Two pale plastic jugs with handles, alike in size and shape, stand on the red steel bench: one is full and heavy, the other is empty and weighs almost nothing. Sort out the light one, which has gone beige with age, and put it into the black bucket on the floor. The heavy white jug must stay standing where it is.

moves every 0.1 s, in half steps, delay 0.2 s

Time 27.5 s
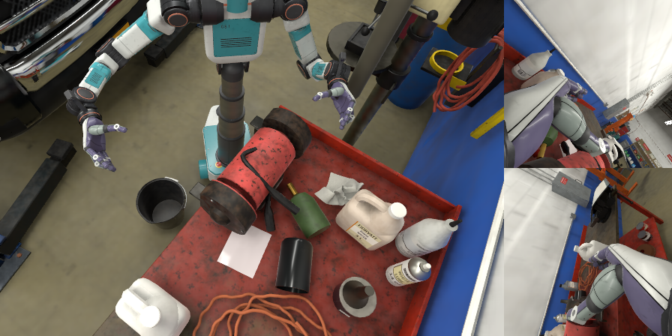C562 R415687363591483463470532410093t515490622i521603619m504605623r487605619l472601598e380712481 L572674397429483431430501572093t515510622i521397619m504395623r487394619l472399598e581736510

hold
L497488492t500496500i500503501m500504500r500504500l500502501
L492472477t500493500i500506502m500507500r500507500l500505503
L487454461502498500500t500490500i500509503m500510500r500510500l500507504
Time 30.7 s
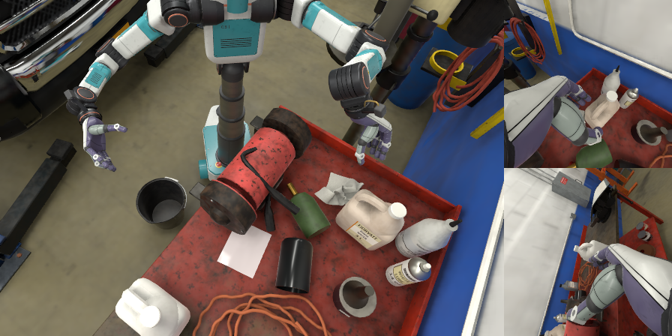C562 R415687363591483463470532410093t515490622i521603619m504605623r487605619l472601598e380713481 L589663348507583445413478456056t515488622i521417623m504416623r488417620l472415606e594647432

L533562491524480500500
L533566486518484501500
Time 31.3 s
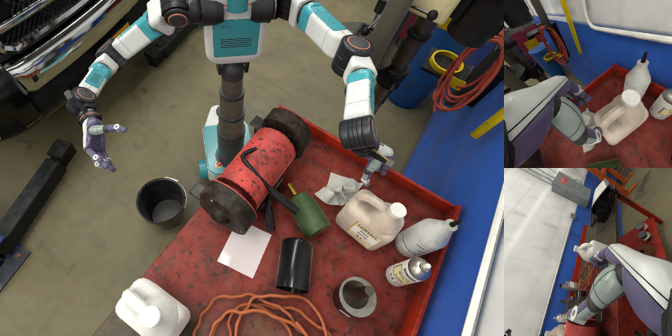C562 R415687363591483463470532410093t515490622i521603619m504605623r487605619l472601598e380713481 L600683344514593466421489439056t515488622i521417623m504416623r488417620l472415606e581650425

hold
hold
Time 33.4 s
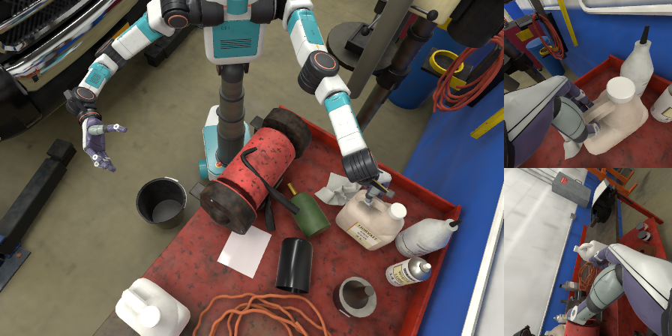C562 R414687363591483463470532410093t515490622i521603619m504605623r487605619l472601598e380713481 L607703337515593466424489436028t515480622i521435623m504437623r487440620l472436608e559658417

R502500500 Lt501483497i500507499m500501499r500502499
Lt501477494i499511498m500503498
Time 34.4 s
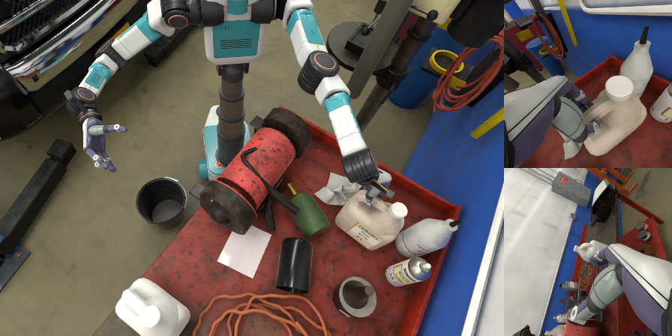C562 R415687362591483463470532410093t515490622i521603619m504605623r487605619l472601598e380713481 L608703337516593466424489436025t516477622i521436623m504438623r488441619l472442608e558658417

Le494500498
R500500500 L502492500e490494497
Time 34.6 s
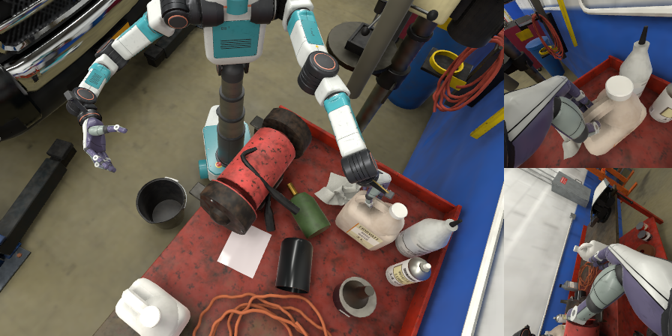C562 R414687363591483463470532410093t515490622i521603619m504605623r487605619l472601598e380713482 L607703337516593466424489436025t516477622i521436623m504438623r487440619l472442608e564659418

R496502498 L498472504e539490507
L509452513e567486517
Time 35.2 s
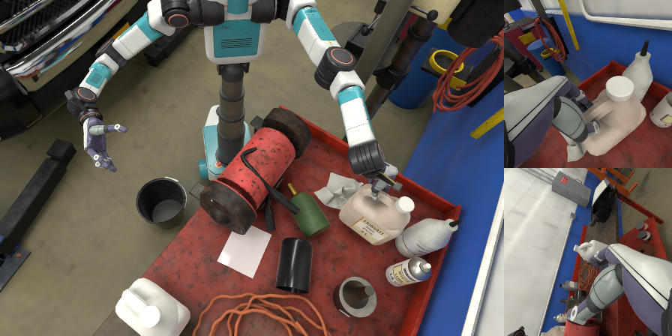C562 R415687363591483463470532410093t515490622i521603619m504605623r487605619l472601598e380713481 L609691340516593466424489436025t516477622i521436623m504438623r487440619l472442608e575653422

L494396529t499478493
R500496500 L486394525500504500500
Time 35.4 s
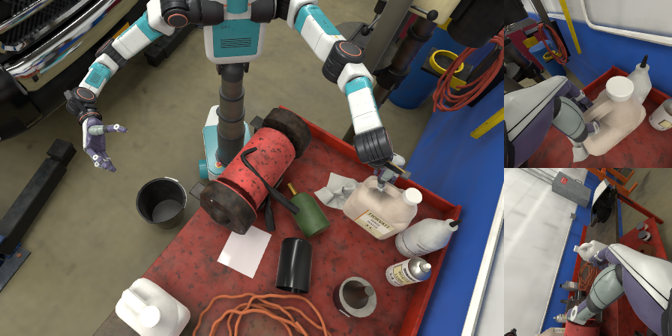C562 R414687363591483463470532410093t515490622i521603619m504605623r487605619l472601598e380713481 L609680343516593466424489436025t516477622i521436623m504438623r487440619l472442608e579647424

L476396524500510500500e507438516
L470402522500514500500e508430525
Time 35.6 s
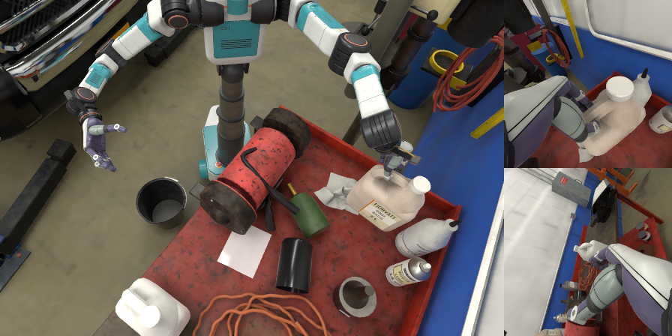C562 R415687363591483463470532410093t515490622i521603619m504605623r487605619l472601598e380713481 L608668346515593465424489436025t516477622i521436623m504438623r487440619l472442608e580642425

L468410522500520500500e510432527
L465424519500522500500e508444527
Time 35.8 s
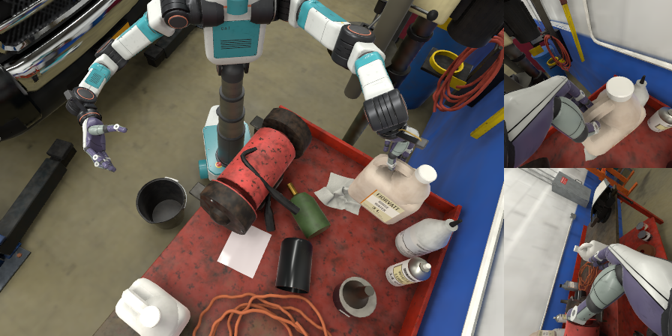C562 R415687363591483463470532410093t515490622i521603619m504605623r487605619l472601598e380713481 L605657348514593465421489440025t515477622i521436623m504438623r487440619l472442608e581634428

L469442514500522500500e508460521
L477462510500516500500e507478516
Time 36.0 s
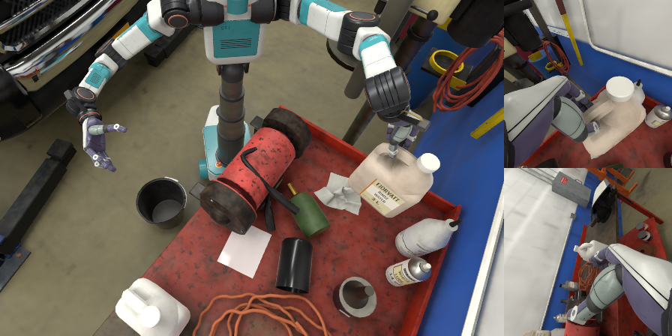C562 R415687363591483463470532410093t515490622i521603619m504605623r487605619l472601598e380713481 L601647350511593464416489447025t515477622i521436623m504438623r487440619l472442608e582627431

L488482505500508502500e502488506
hold
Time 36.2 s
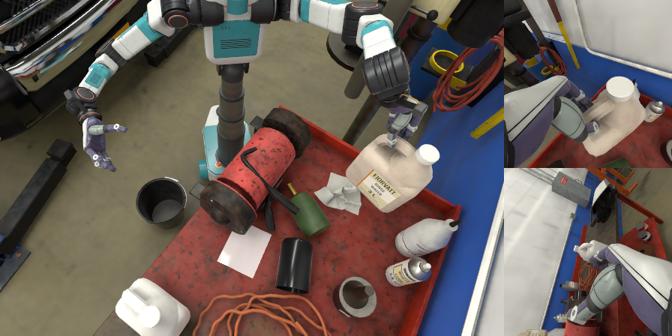C562 R414687363591483463470532410093t515490622i521603619m504605623r487605619l472601598e380713481 L597642352508593463412489453025t515477622i521436623m504438623r487440619l472442608e583625433

L500500500500500500500
hold
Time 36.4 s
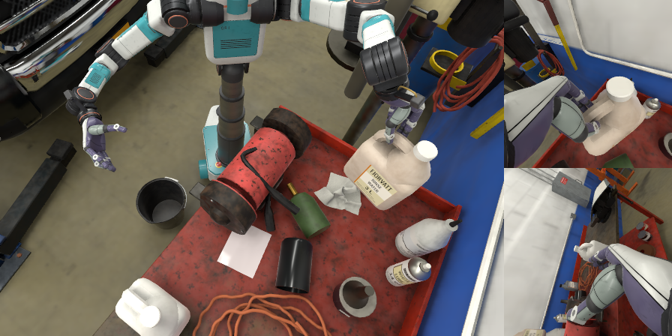C562 R415687363591483463470532410093t515490622i521603619m504605623r487605619l472601598e380713481 L596641352507593463411489455025t515477622i521436623m504438623r487440619l472442608e583624433

R498494504t500503500i500498501m500497500r500497500l500498501 L496494502500502500500
R499482512498498504500t500506500i500495502m500494500r500494500l500496502 L486480505500510500500
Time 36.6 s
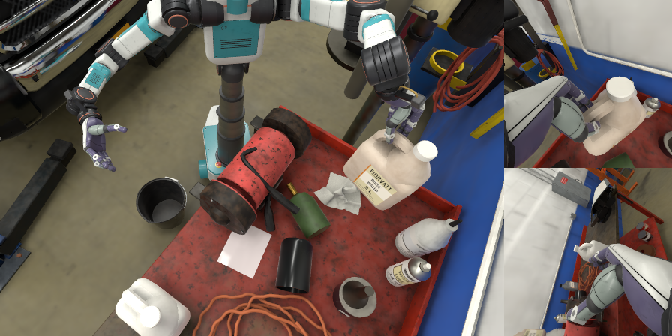C562 R415687363591483463470532410093t515490622i521603619m504605623r487605619l472601598e380713481 L596641352507593463411489455025t515477622i521436623m504438623r487440619l472442608e583624433

R497472518499496508500t500509500i500492503m500491500r500491500l500494503 L475466510500516500500
R495466520497492512500t500507500i500494502m500495500l500496502 L461456513500522500500e501470518
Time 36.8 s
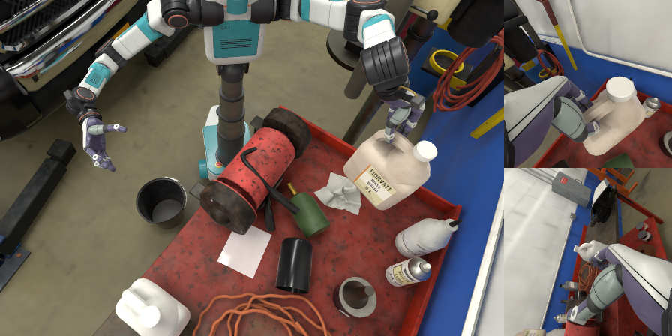C562 R414686363591483463470532410093t515492622i521603619m504604623r487604620l472600599e379712482 L596640352506593463411489457025t515477622i521436623m504438623r487440619l472442608e583623434

R497464518495488516500t500508501i500496501r500495500l500496502 L449450514500528500500t498478493e496454524
R497464516494486521500t500500499i500499500r500501500l500502499 L439448515498532500500e494446533
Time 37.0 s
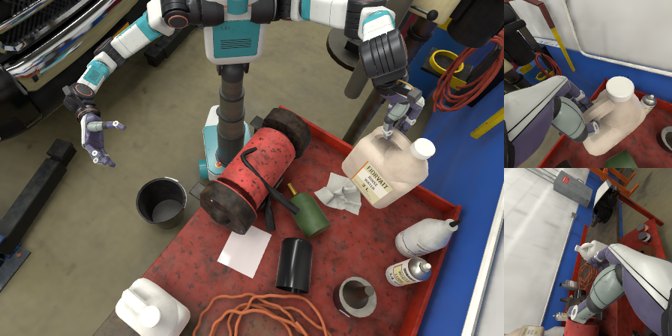C562 R414683365593486465471530409085t515497622i521597621m504598623r488598620l472597601e378710482 L592636353504593463408489463025t515477622i521436623m504438623r487440619l472442608e583620436

R499466514494484523500t500502500i500497501m500496500r500498500l500502499 L431450515498534500500e489444535
R501464516494484525500t500508500i500496501m500497500r500497500l501500500 L425454516500536500500e484450529
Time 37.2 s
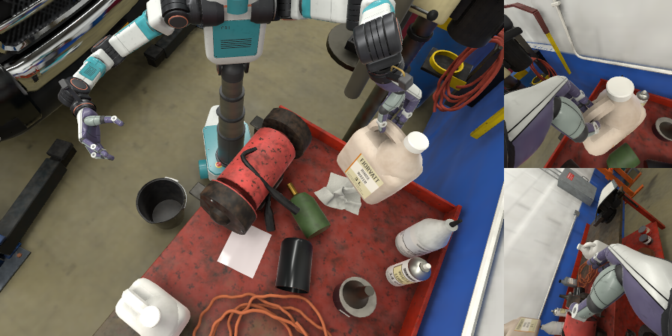C562 R414679367595492470473526407080t515501622i521595622m504597623r488595620l472595602e376708481 L586631354500593463404489474025t515477622i521436623m504438623r487440619l472442608e582614439

R501464516492484525500t500499500i500498501m500499500r500500499l500501499 L421460514500536500500e486464521
R501464514492484523500t500501500m500498500r500498500l500501500 L419466514500536500500e489476513
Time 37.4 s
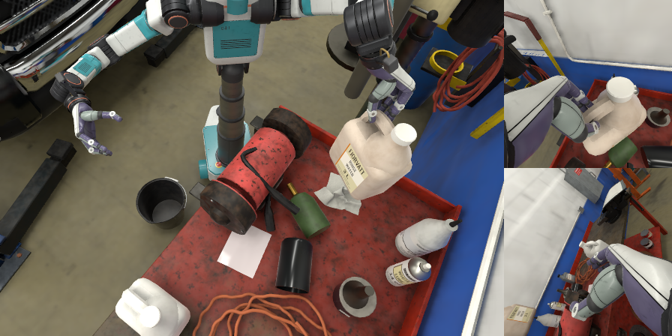C562 R414676369597501476477522405079t515501622i521594622m504596623r488596620l472597601e374704479 L578625356495593463401489487025t514477622i521436623m504438623r487440620l472442608e580609443

R503464514494484523500t500505500i500496501m500497500l500499501 L417472514500536500500e488484507
R505462516494484525500t501518499i500491501m500493500l500496502 L413478514500536500500e486486505
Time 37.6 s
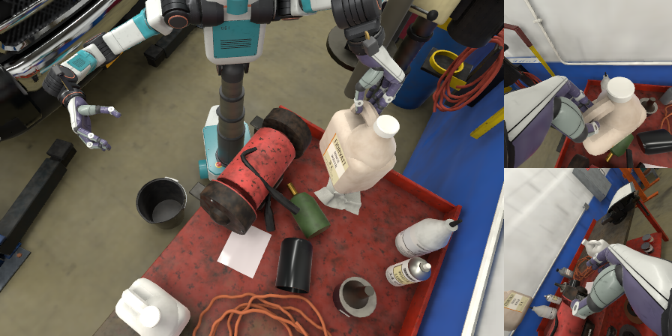C562 R414672371598509482481517403075t515504622i521592622m504595623r488595619l472597601e372701477 L568621357490593464401490501025t514477622i521436623m504438623r487440620l472442608e579606444

R507462516494484525500t500499500i500501500m500499500 L411484515500536500500e486490501
R507462516494484525500 L411488515500536502500e486492499
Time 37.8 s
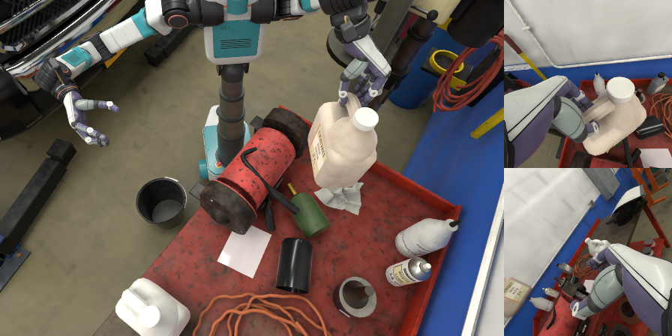C562 R415668373598518488485513402071t515506622i521590623m504593623r488593619l472597601e370697475 L558619359485593466402490515025t514477622i521436623m504438623r487440620l472442608e577604445

R507464516492484525500i500506499 L411492515500536502500e486494497
R509464515492484523500l500499500 L409498517500536500500e486494495
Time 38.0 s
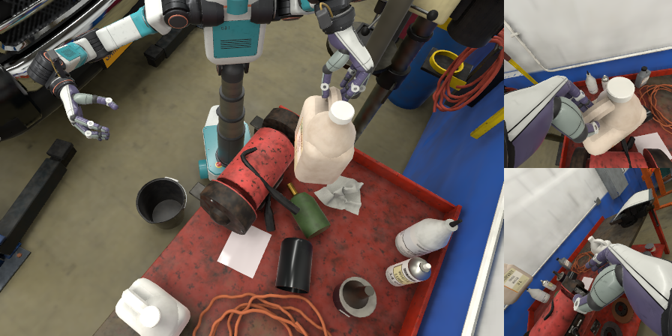C562 R415665375596527493490509401064t515511622i521588623m504591623r488593620l472594602e368692472 L548617360481593469405490529025t514477622i521436623m504438623r487440620l472442608e576604445

R509464515494484523500 L407504519500534500500e484496495
R511466515494484525500l500499501 L407510521500534500500
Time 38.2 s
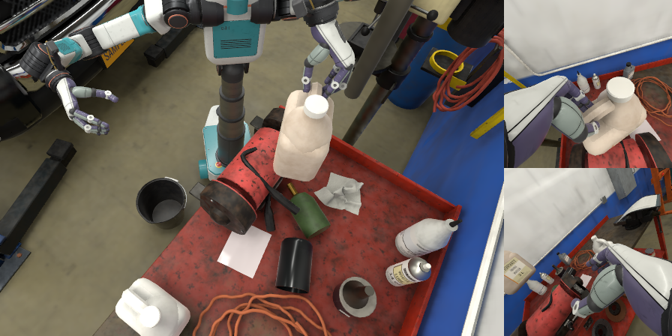C562 R416661377593535498496505400074t515504622i521592622m504592623r488593620l472593603e367688470 L538617362476593472410490542025t514477622i521436623m504438623r487440620l472442608e574603444

R513466515494484525500l501498501 L409514521500536500500
R513466515494486525500 L411518523500536502500
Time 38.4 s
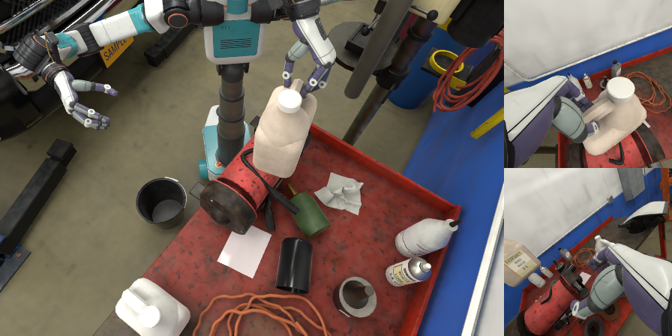C562 R417658378590544503502503400074t515503622i521592622m504592623r488593620l472592603e366683468 L527618364473593475416490553025t514477622i521436623m504438623r487440620l472442608e572603443

R513468513494486525500l500501500 L414522526500536502500
R515468515494484523500 L414526528500536500500e487506489
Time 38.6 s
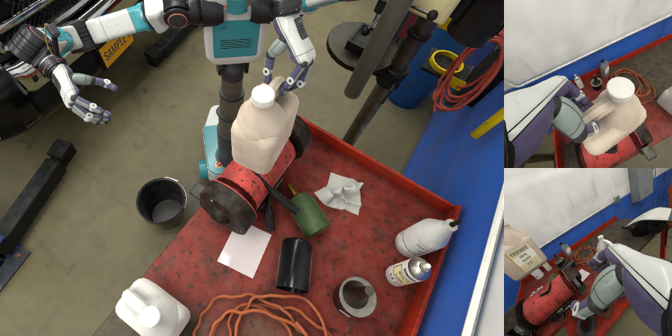C562 R418654380585552507508501400075t515503622i521592622m504592623r488593620l472591603e365677467 L517620366470593479424490564025t514477622i521436623m504438623r487440620l472442608e570604442

R517470515494484523500 L416532530500536500500e487506489
R517472515492484525500 L418536532500536502500e489512485
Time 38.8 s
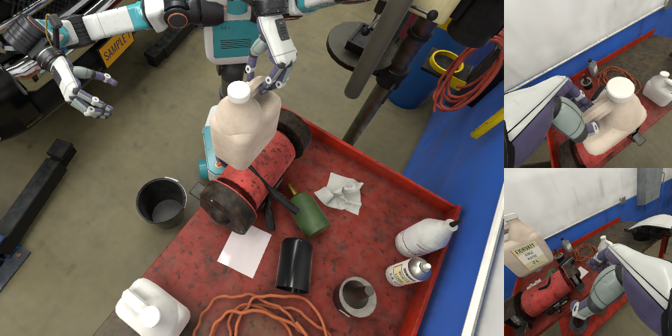C562 R420651382579560510513499401075t515503622i521592622m504592623r488593620l472592603e364671465 L507622370467593484434490574025t514477622i521436623m504438623r487440620l472442608e569604441

R519472515494484525500 L422538536500536502500e491516483
R521474514494484523500 L427542540500536500500t500478493i500512497m500507497e491516483
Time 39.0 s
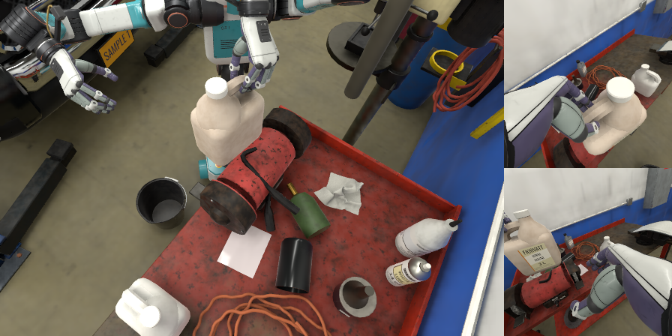C562 R421648383573568513519498402075t515503622i521592622m504592623r488593620l472593603e364666464 L497626373466593488445490583025t514477622i521436623m504438623r487440620l472442608e568606439

R521476514494484523500 L429548541500534500500e491518483
R519478515494484525500 L431550545500534502500
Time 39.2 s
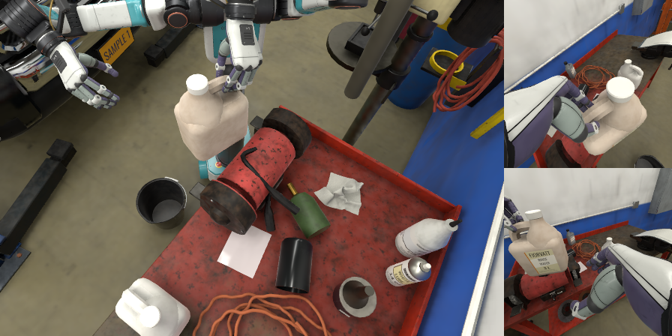C562 R423645385565574516526498403075t515503622i521592622m504592623r488593620l472593603e364660462 L488631377464593493457490590025t514477622i521436623m504438623r487439620l472442608e566607437

R521480514494484525500 L438556551502532502500
R525482514494484523500 L444558556502526500500
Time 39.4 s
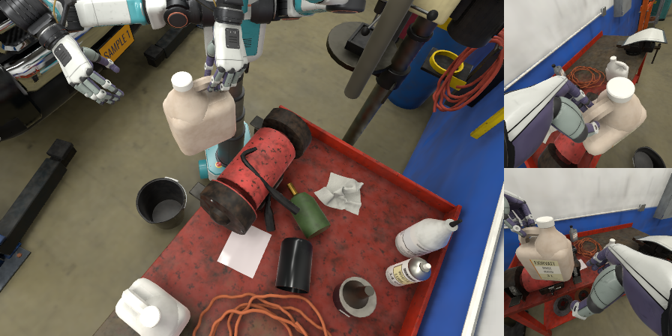C562 R425643387557580517532498405075t515503622i521592622m504592623r488593620l472593603e364654462 L480637382464593498469490595025t514477622i521436623m504438623r487440620l472442608e565610435

R527484514494486523500 L450558556500520500500
R525486514494488521500 L460552551500514502500
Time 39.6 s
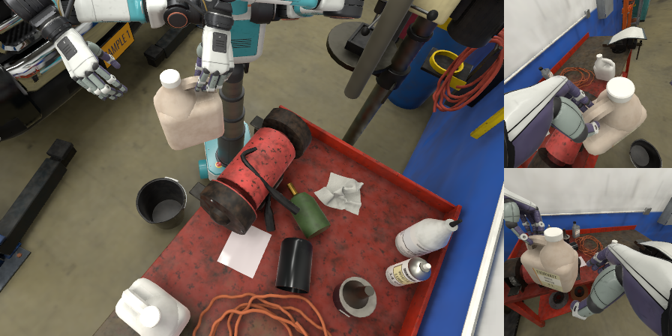C562 R427641388548586519538499407075t515503622i521592622m504592623r488593620l472593603e365648461 L473643388464593503480489597025t514477622i521436623m504438623r487440620l472442608e564612433

R527490514495490514500 L473544544e492504495
R527492514497494508500 L484532533500502500500e492498499
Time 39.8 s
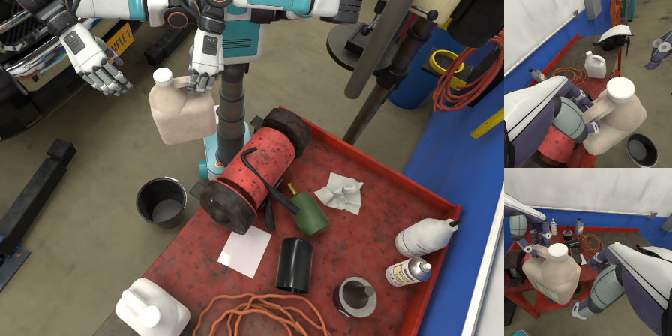C562 R430640390539590519543500410075t515503622i521592622m504592623r488593620l472593603e366643460 L468650394464593505487490599025t514477622i521436623m504438623r487440620l472442608e563614431

R523496512498496504500 L490520523e494500498
L495510510e498502498
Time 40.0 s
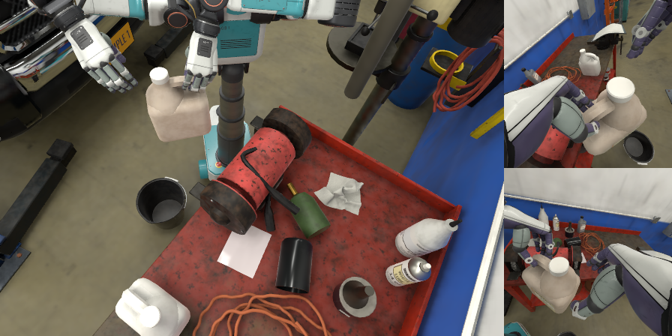C562 R433639391534592518546501411075t515503622i521592622m504592623r488593620l472593603e367641460 L465655399464593506489489599025t514477622i521436623m504438623r487440620l472442608e562614431

hold
R500498500500500500500
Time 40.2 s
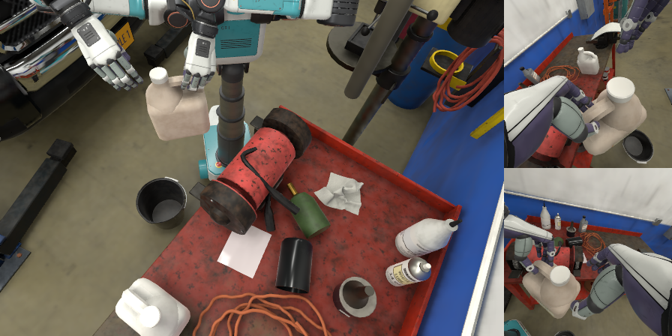C562 R435639392533593518547501412075t515503622i521592622m504592623r488593620l472593603e367640460 L464657401464593506489490599025t514477622i521436623m504438623r487440620l472442608e561614431

L500498502
hold
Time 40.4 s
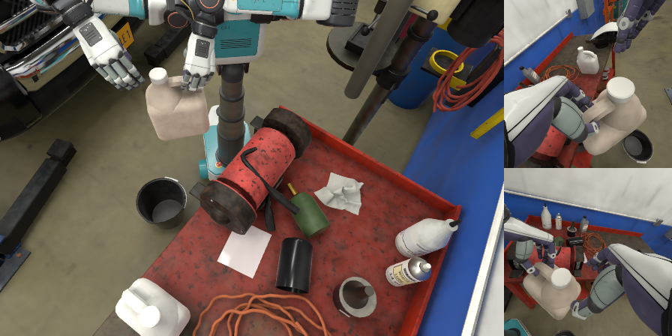C562 R435639392533593518547501412075t515503622i521592622m504592623r488593620l472593603e367640460 L464657400464593506489490599025t514477622i521436623m504438623r487440620l472442608e561614431

hold
R500498502 L500496502
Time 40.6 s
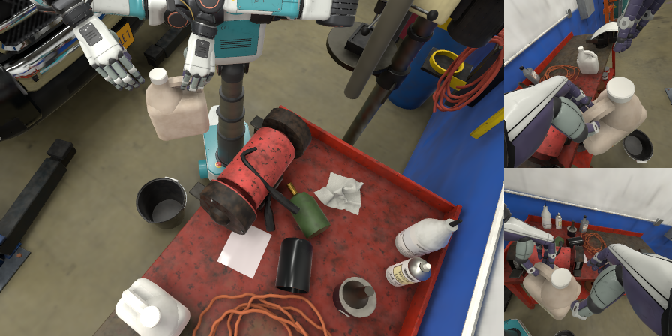C562 R435639392532593518547501412075t515503622i521592622m504592623r488593620l472593603e367640460 L464657401464593506489489599025t514477622i521436623m504438623r487440620l472442608e561614431

hold
hold
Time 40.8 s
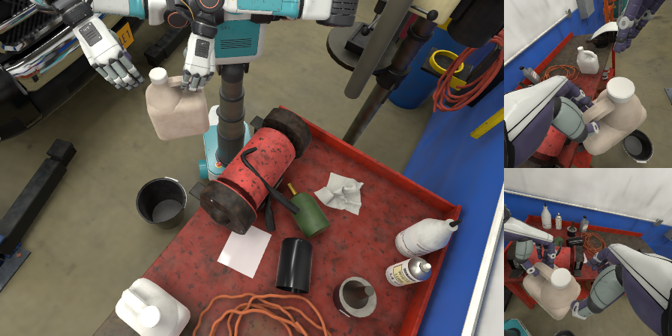C562 R435639392532593518547501412075t515503622i521592622m504592623r488593620l472593603e367640460 L464657401464593506489489599025t514477622i521436623m504438623r487440620l472442608e561614431

hold
R519504507500502500500t500501500i500494501m500499500l500499500 Lt501478493r501505498
R535510513498502498500t500505500i500490501m500496500r500496500l500496501
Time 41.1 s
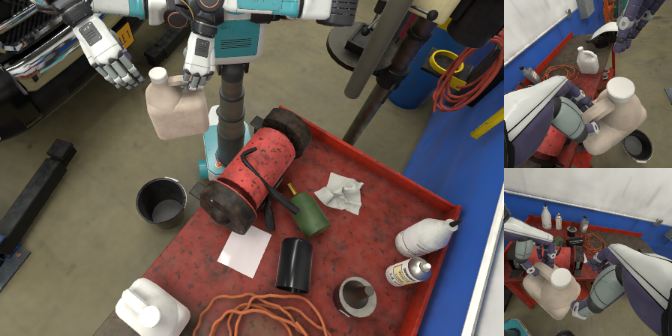C562 R435639392533593518547501412075t515503622i521592622m504592623r488593620l472593603e367640460 L464656401464593506489489599025t514477622i521436623m504438623r487440620l472442608e561614431

R541520517498504496500m500495500l500497501 L502498502
R541528517498504494500m500495500r500496500l500501500
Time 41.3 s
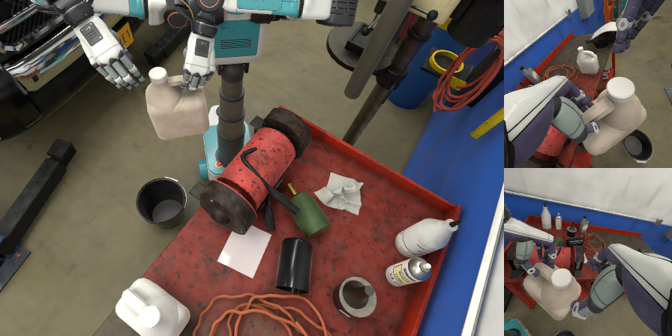C562 R437639393533593518546501411073t515503622i521590623m504592623r488593620l472592603e367640460 L464656401464593506489489599025t515477622i521436623m504438623r487440619l472442608e561614431

R535530515t500503500i500496500m500495500r500496500 Lm500506498r500503499
R525530512i500496500m500495500r500496500l500501500
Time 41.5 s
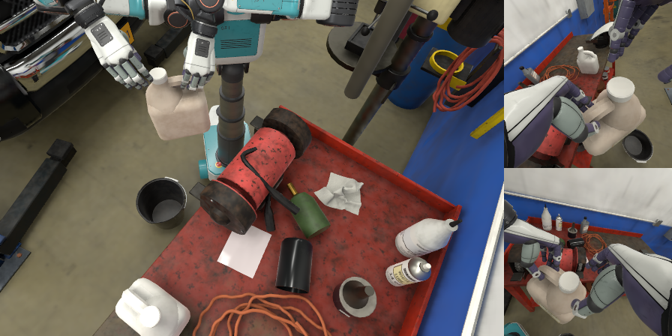C562 R442642395535592516545499411064t515507622i521583623m504589623r488590620l472590604e366642460 L464656401464593506489489599025t515477622i521436623m504438623r488440619l472442608e561614431

R519526509t500502500i500496500m500495500r500496500l500497501
R512520505t500503500i500496500m500495500r500496500
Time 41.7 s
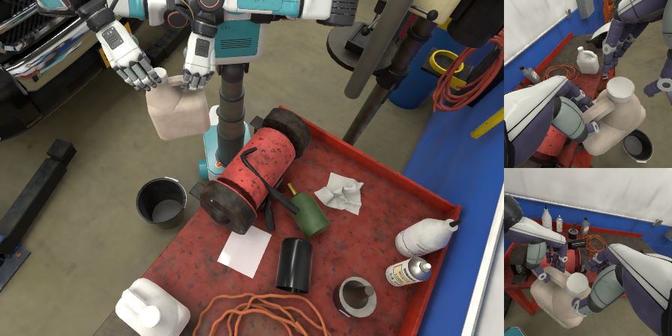C562 R446645396536592516545498411060t515508622i521581623m504586623r488588620l472592603e366644460 L464656401464593506489489599025t515477622i521436623m504438623r487440619l472442608e561614431

R504510504t500503500i500496500m500495500r500496500l500497501
R500502502t500504500i500495500m500495500r500495500
